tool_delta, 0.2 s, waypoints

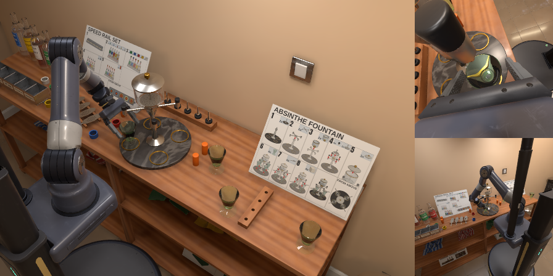R -334 1174 1234, 58 70 -41, -58 0 -82, 96. Base. Camera 1290, 0 71 71, 100 0 0

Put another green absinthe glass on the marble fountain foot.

R501500482 B500500500
